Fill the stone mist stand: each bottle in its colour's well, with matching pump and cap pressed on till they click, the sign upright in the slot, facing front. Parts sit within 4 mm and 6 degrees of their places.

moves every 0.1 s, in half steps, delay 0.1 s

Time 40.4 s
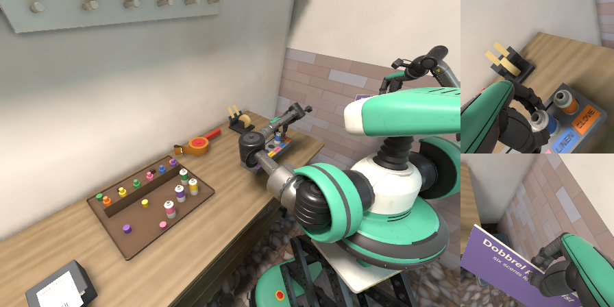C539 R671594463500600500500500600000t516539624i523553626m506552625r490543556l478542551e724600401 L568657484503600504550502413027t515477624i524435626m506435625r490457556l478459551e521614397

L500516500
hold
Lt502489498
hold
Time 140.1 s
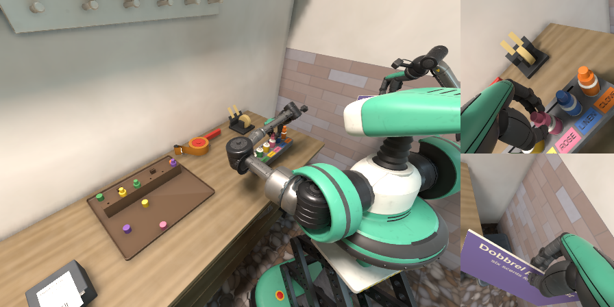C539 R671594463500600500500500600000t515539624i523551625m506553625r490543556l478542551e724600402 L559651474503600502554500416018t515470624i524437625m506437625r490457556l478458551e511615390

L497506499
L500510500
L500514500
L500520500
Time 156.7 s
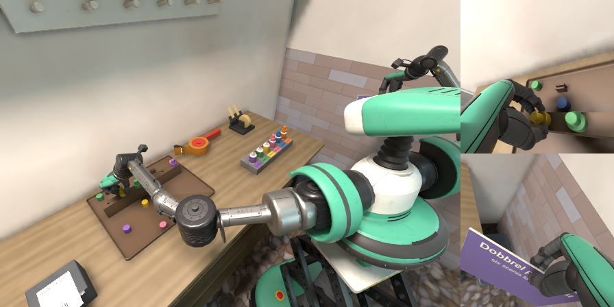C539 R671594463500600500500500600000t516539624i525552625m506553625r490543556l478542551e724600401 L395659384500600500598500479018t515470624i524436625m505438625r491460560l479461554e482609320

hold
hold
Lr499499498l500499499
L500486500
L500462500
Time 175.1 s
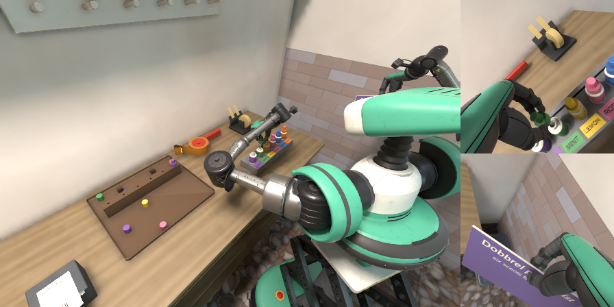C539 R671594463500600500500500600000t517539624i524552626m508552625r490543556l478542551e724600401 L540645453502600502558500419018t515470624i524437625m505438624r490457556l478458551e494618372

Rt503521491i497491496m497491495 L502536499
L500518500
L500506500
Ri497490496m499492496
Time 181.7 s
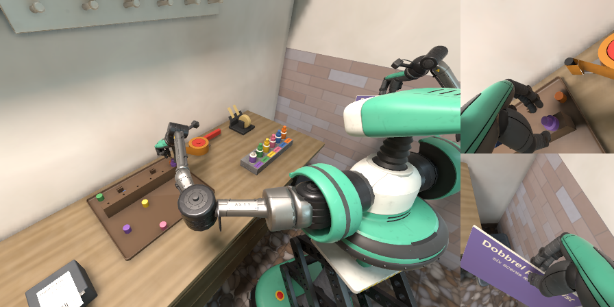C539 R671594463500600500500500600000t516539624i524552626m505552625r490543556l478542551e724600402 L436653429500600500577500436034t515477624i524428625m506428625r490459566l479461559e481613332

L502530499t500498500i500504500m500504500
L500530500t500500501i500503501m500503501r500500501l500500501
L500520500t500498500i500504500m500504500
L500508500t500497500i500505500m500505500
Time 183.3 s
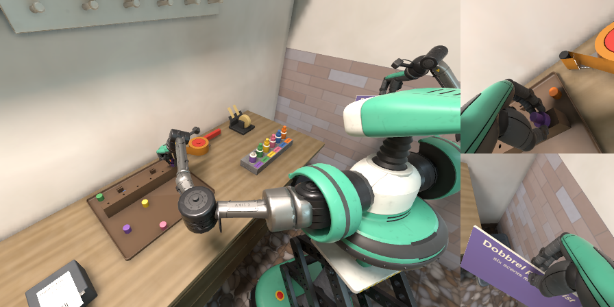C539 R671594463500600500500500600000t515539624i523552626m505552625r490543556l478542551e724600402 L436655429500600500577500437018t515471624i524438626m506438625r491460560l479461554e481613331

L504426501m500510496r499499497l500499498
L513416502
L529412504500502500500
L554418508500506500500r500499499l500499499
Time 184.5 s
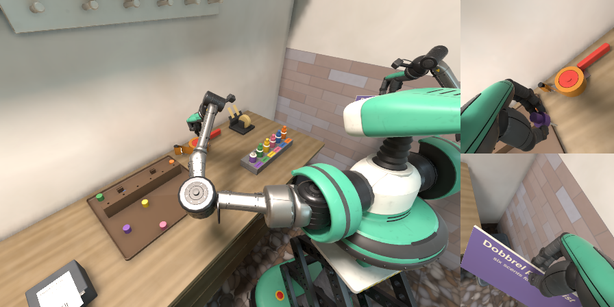C539 R671594463500600500500500600000t515539624i523552626m505552625r490543556l478542551e724600402 L478623435501600503569501428018t515471624i524438625m506438625r490457556l478458551e481608338

L608498517501510497500
L608502517501508497500
L607506515502508499500e508502546
L605510516502510499500e511498549
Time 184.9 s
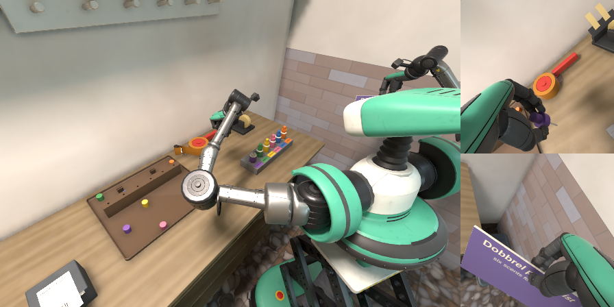C539 R671594463501600500500500600000t515539624i523552626m505552625r490543556l478542551e724600402 L504623439502600504564502423018t515471624i524438625m506438625r490457556l478458551e483609347

L605514516501510497500
L601526515501508497500
L592540514499506498500
L563548509
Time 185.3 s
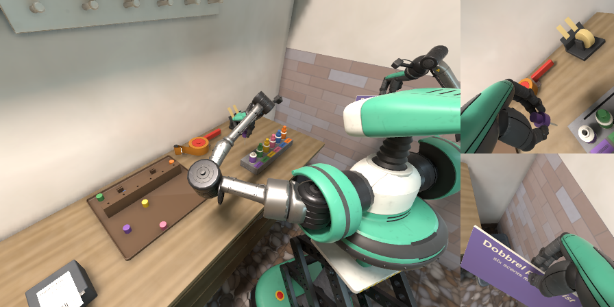C539 R671594463500600500500500600000t515539624i523552626m505552625r490543556l478542551e724600402 L526629442503600505559502419018t515471624i524438625m506438625r490457556l478458551e486611358

L531552504
L509534501
L502512499
hold
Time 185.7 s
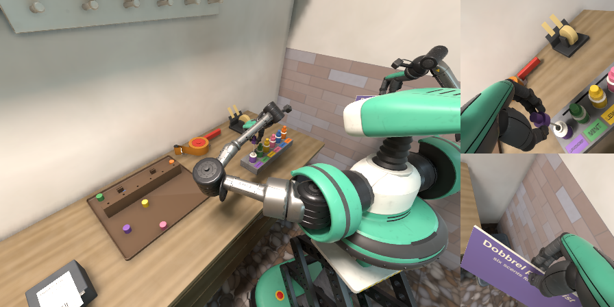C539 R671594463500600500500500600000t515539624i523552626m505552625r490543556l478542551e724600402 L530636443503600504559502419018t515471624i524438625m506438625r490457556l478458551e487614360

hold
L500502500499500503500
L502506499495500504500
L503512501495500504500
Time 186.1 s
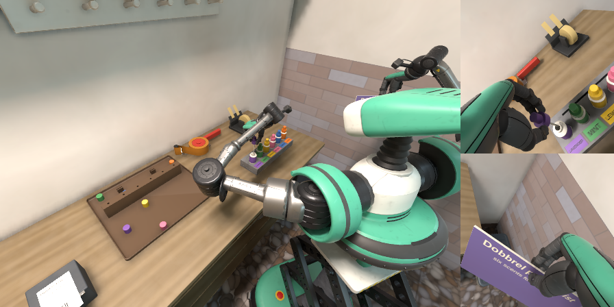C539 R671594463500600500500500600000t515539624i523552626m505552625r490543556l478542551e724600402 L530636443502600504559502419018t515471624i524438625m506438625r490457556l478458551e487614361

L503520501496500501500
L502538499498500501500
L502552499e499512492
L501552497
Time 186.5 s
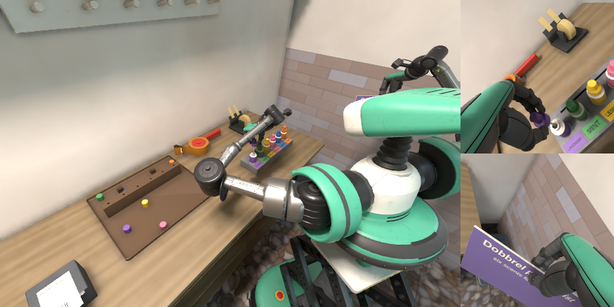C539 R671594463500600500500500600000t515539624i523552626m505552625r490543556l478542551e724600402 L530643443501600501559500419018t515471624i524438625m506438625r490457556l478458551e487616361

Rt500519492 L501540497
L501524497
hold
hold
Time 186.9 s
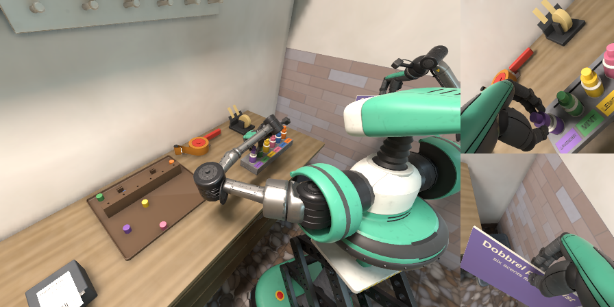C539 R671594463500600500500500600000t514539624i523552626m505552625r490543556l478542551e724600402 L530650443501600501559500419019t515471624i524438625m506438625r490457556l478458551e487618360

hold
L500500500
hold
L499502503
L498504501
L498504501
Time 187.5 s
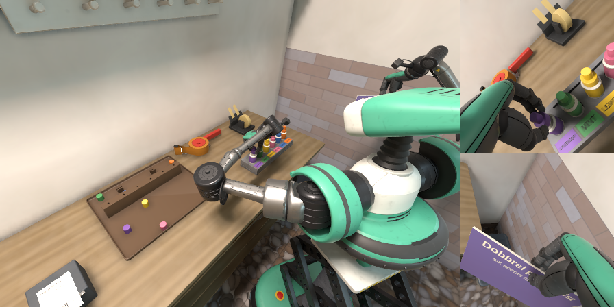C539 R671594463500600500500500600000t514539624i523552626m505552625r490543556l478542551e724600402 L530651443501600501559500419019t515471624i524437625m506438625r490457556l478458551e487618360

L496504499
L497504499
L500504500
L500502500
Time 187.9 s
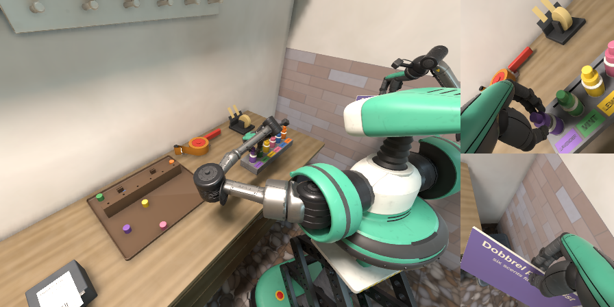C539 R671594463500600500500500600000t514539624i523552626m505552625r490543556l478542551e724600402 L530652443501600501559501419019t515471624i524437625m506438625r490457556l478458551e487618359

hold
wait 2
L500506500
L502514499
L502518499
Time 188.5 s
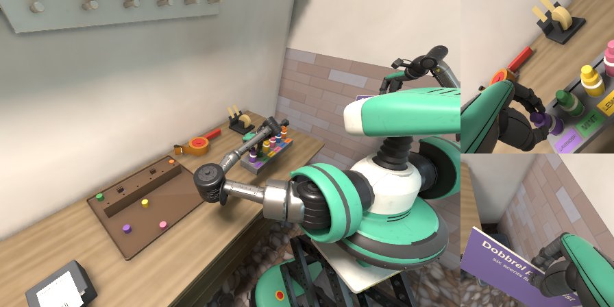C539 R671594463500600500500500600000t514539624i523552626m505552625r490543556l478542551e724600402 L530653443501600501559500419019t515471624i524437625m506438625r490457556l478458551e487619359

L502516499
hold
L500514500
L500512500
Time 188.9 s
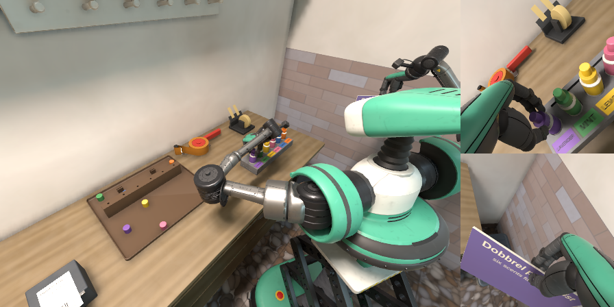C539 R671594463500600500500500600000t514539624i523552626m505552625r490543556l478542551e724600401 L530654443500600502559501419019t515471624i524438625m506438625r490457556l478458551e487619359

hold
Lt502483495i499508498m500507497
L499506498t501494499i499503499m500503499
L499500498t500501500i500499500m500499500
Lt500501500i500499500m500499500
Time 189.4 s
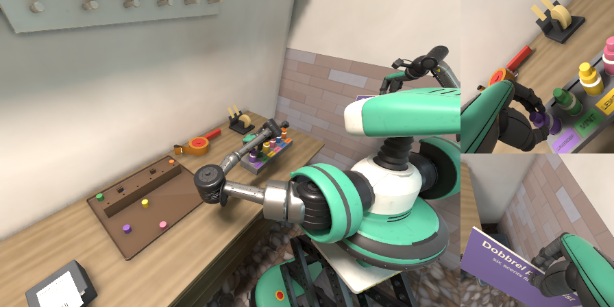C539 R671594463500600500500500600000t514539624i523552626m505552625r490543556l478542551e724600402 L530654443501600501559501419021t515473624i524437625m506437625r490457556l478458551e487619359

Lt500501500i500498500m500498500
Rt502519492i498489495 Lt500502500i500498500m500498500
Li500498500m500498500
L500494500t500503500i500498500m500497500
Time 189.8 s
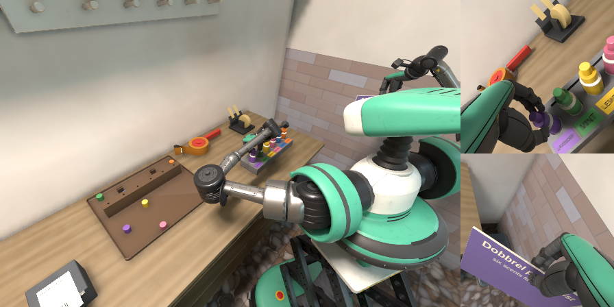C539 R671594463500600500500500600000t514539624i523552625m505552625r490543556l478542551e724600402 L530654443501600501559501419025t515475624i524434625m506435625r490457556l478458551e487619359

L500472500t500506500i500493500m500490500r500501502l500501501
L494448496t500505500i500493500r500502506l501502505
L470440477500498500500m500494500r500502504l500502504
L442442457500494500500r500503504l501502506e478468444
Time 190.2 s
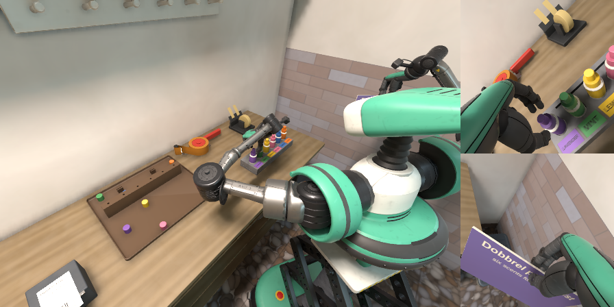C539 R671594463500600500500500600000t515539624i523552625m505552625r490543556l478542551e724600402 L528645441501600501559501419039t515480624i524427625m506426625r490459560l478460554e486616357

L418456449500490500500r500502504e474470420
L406470451500488500500l501500504
L399482460500488500500l500500502
L395488467500488500500r500500502
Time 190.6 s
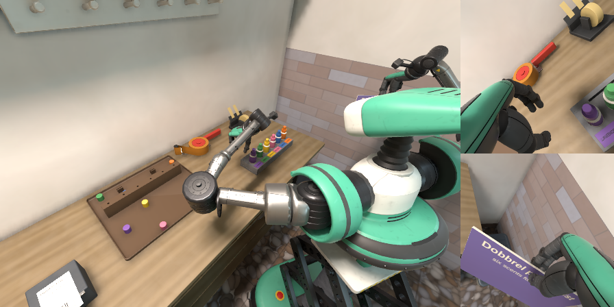C539 R671594463500600500500500600000t515539624i523552625m505552625r490543556l478542551e724600401 L509638431501600502565501424039t515480624i524427625m506426625r490461564l479461559e481611340

L393492474502488499500r500499501l500500501
L391496481502488499500r500499501
L390500488500488500500r500499501
L390502495500488500500
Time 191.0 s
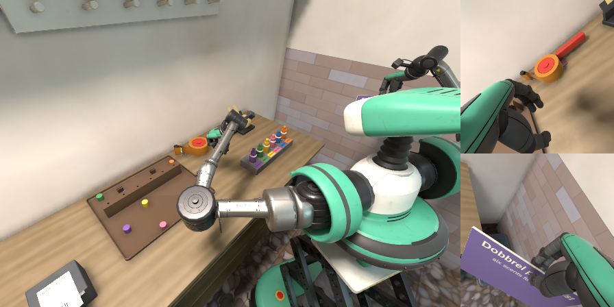C539 R671594463500600500500500600000t515539624i523552625m505552625r490543556l478542551e724600401 L482637427502600503573501431039t515481624i524427625m506426625r490460566l479461560e481610327

L390504501503488501500
L390508507503486501500
L391512515503486501500
L394516523503488501500
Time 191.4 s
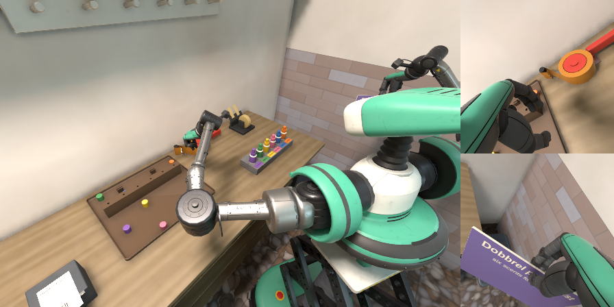C539 R671594463500600500500500600000t515539624i523552625m505552625r490543556l478542551e724600401 L462639429502600504578501437039t515481624i524427625m506426625r490460566l479461560e481610327

L396524531501488502500e499504539
L400530536501486502500e501508551
L407536542503486501500
L417550547503488501500
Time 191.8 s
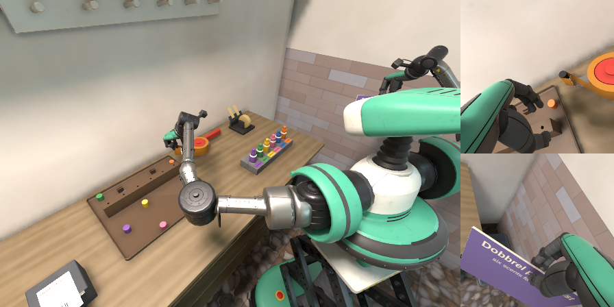C539 R671594463500600500500500600000t515539624i523552625m505552625r490543556l478542551e724600401 L440645436502600504584501445039t515481624i524427625m506426625r490460566l479461560e481612338

L432566548503490501500
L448578544
L470578530
L488564515501498504500
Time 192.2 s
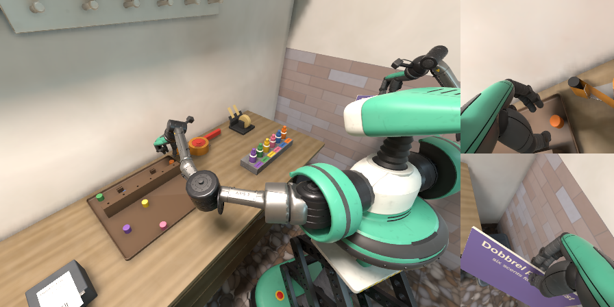C539 R671594463500600500500500600000t515539624i523552625m505552625r490543556l478542551e724600401 L428660444502600505586501449039t515481624i524427625m506426625r490460566l479461560e484617351

L498536505
hold
L503502501
hold
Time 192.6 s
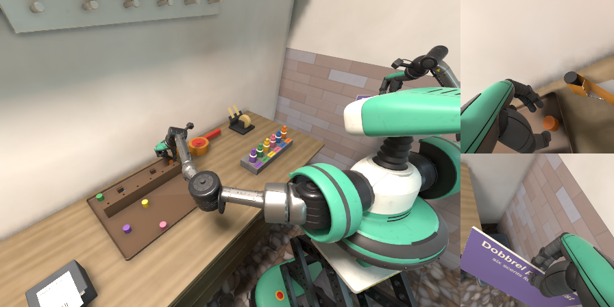C539 R671594463500600500500500600000t515539624i523552625m505552625r490543556l478542551e724600401 L428665445501600506586502449039t515481624i524427625m506426625r490460566l479461560e485619351

hold
hold
L500506500t500496500i500503500m500504500
L502514499t500494500i499503500m500502500l500500499
L503518501t500499500i500502500l501500500
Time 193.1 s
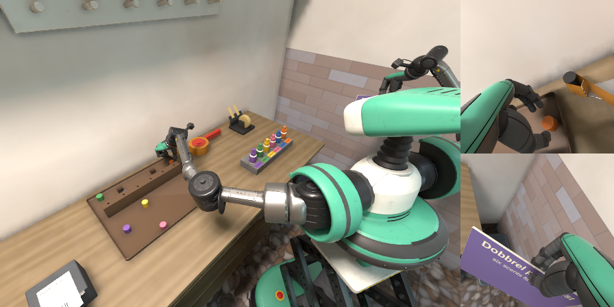C539 R671594463500600500500500600000t515539624i523552625m505552625r490543556l478542551e724600401 L428667445501600506586502449034t515477624i524429625m506428625r490460566l479461560e485620351

L503518501t500498500i500501500m500501500
L502522499t501492498i500505499m500505499r500500498l500500499
L502524499t500496500i500505500m500504500r499500500l499500500
L500516500t500497500m500504500l499500500
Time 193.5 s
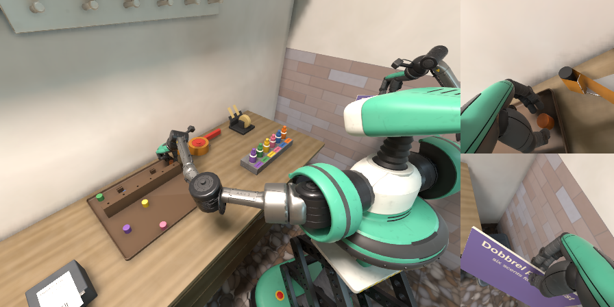C539 R671594463500600500500500600000t515539624i523552625m505552625r490543556l478542551e724600401 L429671445501600505586502449024t516472623i524433625m506432624r490460565l479461559e485621352

Lt499500501i500503501m500503501r500500501l500500501
Lt500498500i500504500m500504500
Lt500497500i500505500m500504500l501500500
Lt500496500i500501499m500505500
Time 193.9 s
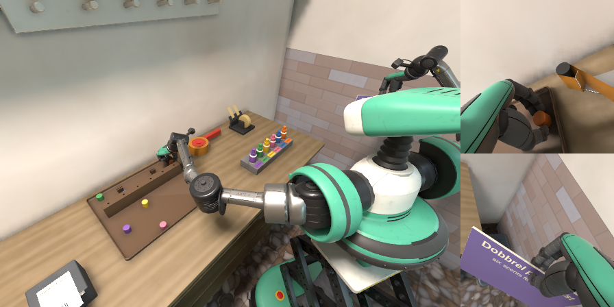C539 R671594463500600500500500600000t515539624i523552625m505552625r490543556l478542551e724600401 L429672445501600505586502449021t515472624i524436626m506436625r490460566l478461560e485621352

Lt500501500
Li499500500m500502500
Lt501491498i499506499m500503499r500500499l500500499
Rt502519493i498489496m500491495 L500496500t501485496i499508498m500504498r500500497l500500497
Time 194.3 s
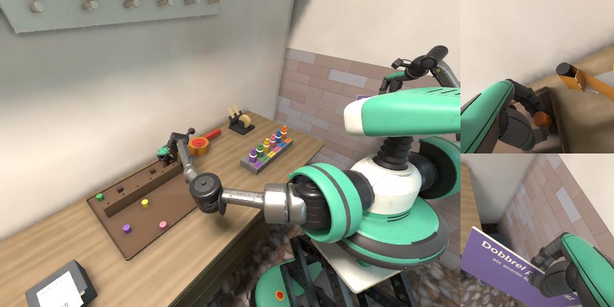C539 R671594463500600500500500600000t515539624i523552625m505552625r490543556l478542551e724600401 L429672445501600506586502449021t515473624i524436625m506438625r490460566l479461560e485621352

L502474499t501487497i499507498m500503498l501500497
L504446499t501487496i499507498m500505497r500500497e494476494
L509418497t502485496i499508498m499506498r500500497l501499498
L517400494500502500500m499506498l500500498
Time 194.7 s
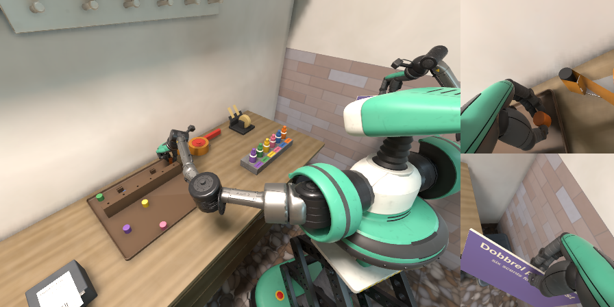C539 R671594463500600500500500600000t515539624i524551626m505552625r490543556l478542551e724600401 L429664445501600506586502450017t515470624i524438625m507438625r490460563l479461557e484617350

L531396493500504500500t502483495i498510497m499507497r500500497l500500498
L546402492500506500500t503481494i498511496m500508496r500500497l500500498
L561412493499510498500t503479493i498512496m500509496l500499498
L572420493499510498500r500499498l500499498
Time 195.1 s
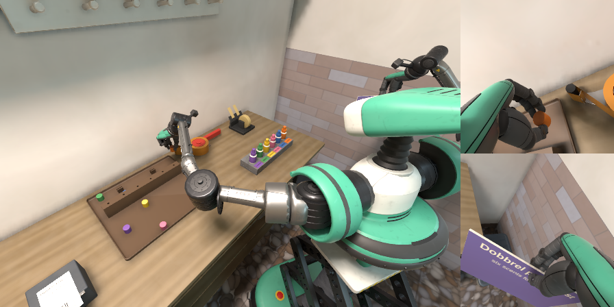C539 R671594463500600500500500600000t515539624i524551626m505552625r490543556l478542551e724600401 L437643443500600506585503447016t515470624i524438625m506439624r490460559l479460554e483612346

L583430496497512499500r500499498l500499498
L594440501499512498500e497482492
L599450505499512498500e499484498
L603458508499512498500r499499499l500499499e501488508
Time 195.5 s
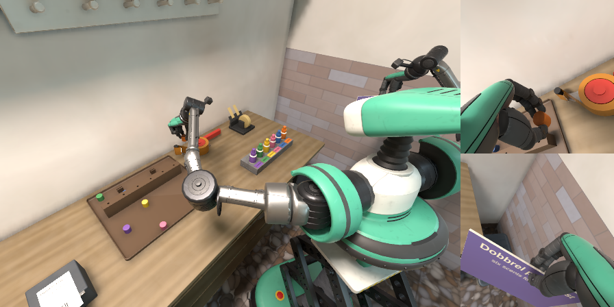C539 R671594463500600500500500600000t515539624i524551626m505552625r490543556l478542551e724600402 L455629443501600506580503440016t515470624i525438625m506439624r491459557l478459552e482609344

L605464514499514498500
L605470516499514498500
L607472519499514498500i497512496r500498499
L607478521497512499500
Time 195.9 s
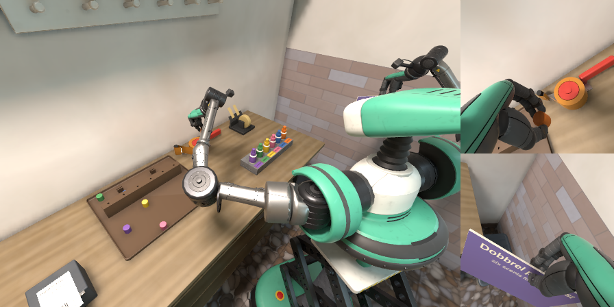C539 R671594463500600500500500600000t515539624i524551626m505552625r490543556l478542551e724600402 L480621446502600506573503431016t515470624i524438625m506439624r490458556l478458551e483608348

Rt503520492 L607484526500512500500
L606486528500512500500e515490548
L606490528499512498500
L605492533499512498500
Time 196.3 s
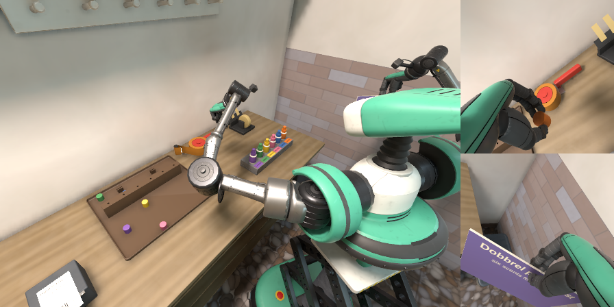C539 R671594463501600500500500600000t515539624i524551626m505552625r490543556l478542551e724600402 L500618451502600505567503426016t515470624i524438625m506439624r490457556l478458551e486606359

L604494535500512500500
L603496538500514500500
L601500540499514498500e540490564
L600502543499512498500e544488563
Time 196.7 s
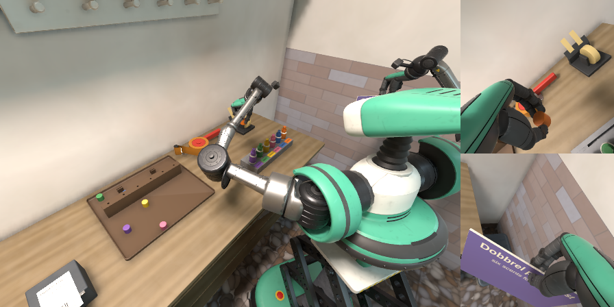C539 R671594463501600500500500600000t515539624i524551626m505552625r490543556l478542551e724600402 L523617458503600505560502420016t515470624i524438625m506439624r490457556l478458551e494605373

L601502545502512499500e550490563
L600506547502512499500e554494562
L597508551502512499500e559494560
L593514554500512500500e562498556
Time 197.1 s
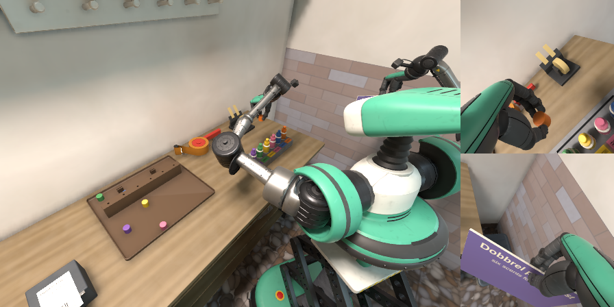C539 R671594463501600500500500600000t515539624i524551626m505552625r490543556l478542551e724600402 L544618468503600504553502415016t515470624i524438625m506439624r490457556l478458551e505603386

L590518557502512499500e568498554
L587524560502512499500e570500547
L583530562502512499500e573502544
L577540562502512499500e574508540
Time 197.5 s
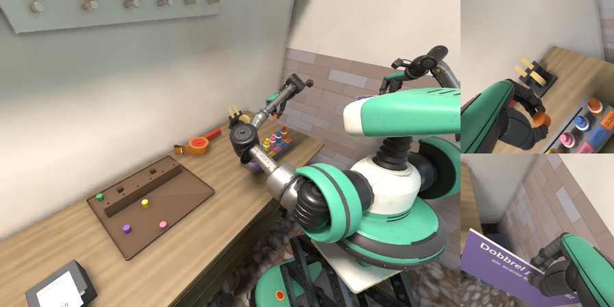C539 R671594463500600500500500600000t515539624i524551626m505552625r490543556l478542551e724600402 L566623482504600503544501410016t515470624i524438625m506439624r490457556l478458551e521603397

L566558559502508499500e566518532
L553568553502504499500
L529572534502502499500
L512562515
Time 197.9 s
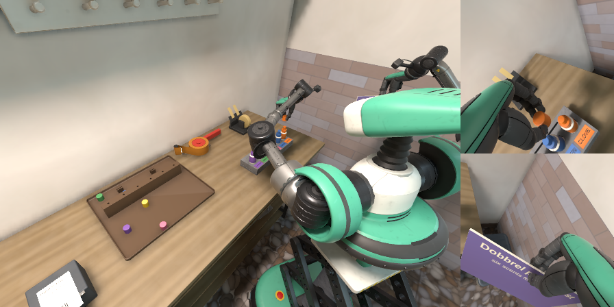C539 R671594463500600500500500600000t515539624i524551626m505552625r490543556l478542551e724600402 L577635493504600503540501409016t515470624i524438625m506439624r490457556l478458551e533607402

L499536504
L498512501
hold
hold
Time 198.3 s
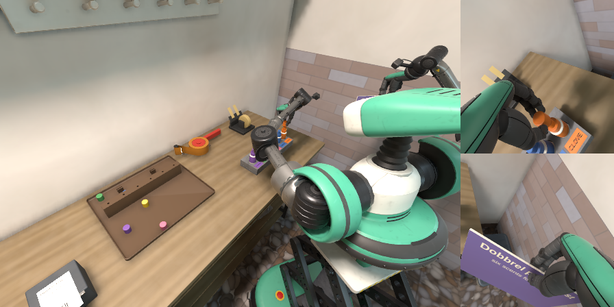C539 R671594463500600500500500600000t515539624i524551626m505552625r490543556l478542551e724600402 L577642494504600504540502409016t515470624i524438625m506439624r490457556l478458551e533610402

L502504499
L504508499
Rt503520492i497489495 L502508499
L500506500
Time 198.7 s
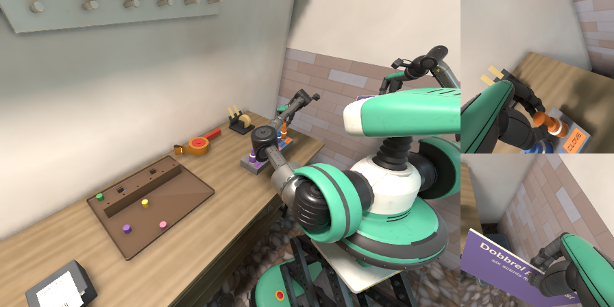C539 R671594463500600500500500600000t515539624i524551626m505552625r490543556l478542551e724600402 L578643494504600504540502409016t515470624i524438625m506439624r490457556l478458551e533611402

L498504501
L496504501
L497504499
L499504498
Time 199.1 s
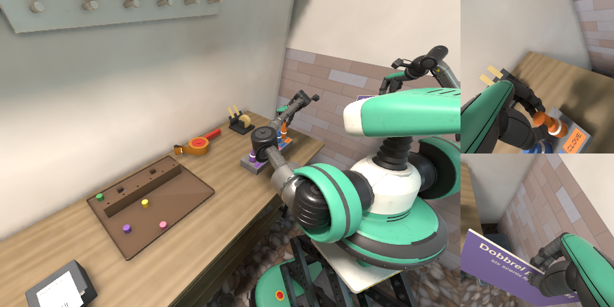C539 R671594463500600500500500600000t515538624i525551625m505552625r490543556l478542551e724600402 L577644494504600504540502409016t515470624i524438625m506439624r490457556l478458551e533611402

hold
L500500500
L500500500
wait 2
L499506498
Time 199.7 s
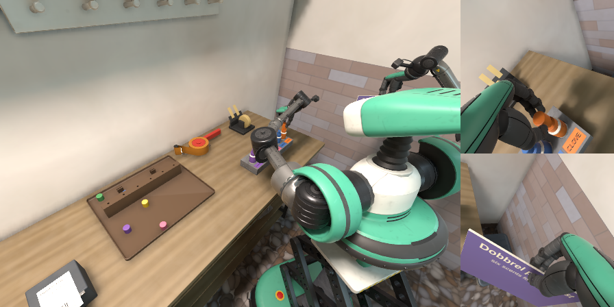C539 R671594463500600500500500600000t515538624i525551625m505552625r490543556l478542551e724600402 L577645494504600504540502409016t515470624i524438625m506439624r490457556l478458551e533611402

L499514498i498513495m500508497
L500518500
L502518499
L502518499
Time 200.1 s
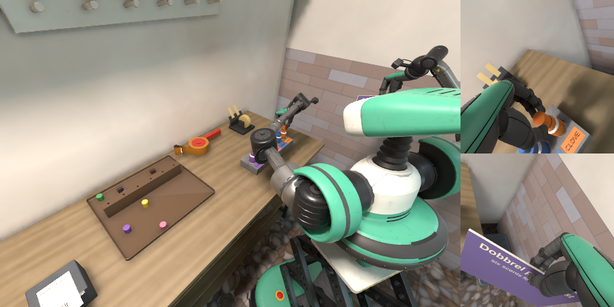C539 R671594463500600500500500600000t515538624i525551625m505552625r490543556l478542551e724600402 L578648494504600504540502409016t515470624i524438625m506439625r490457556l478458551e533613402

L499518498
L499520498
hold
hold
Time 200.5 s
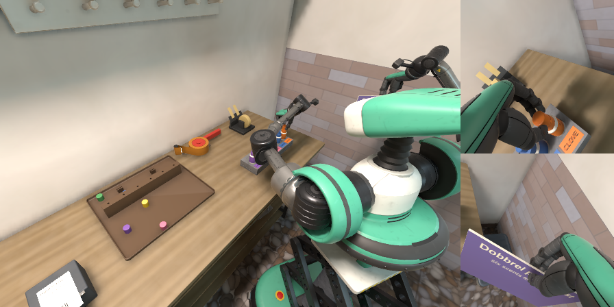C539 R671594463500600500500500600000t515538624i525551625m505552625r490543556l478542551e724600402 L578648494504600505540503409016t515470624i524438625m506439624r490457556l478458551e533614402

Rt504520492i496488495 L500508500t503483495i498509497m500505498
L500500500t501494498i499503499m500502499
Lt500501500i500499500m500499500
Lt500501500i500499500m500499500
Lt500502500i500499500m500498500
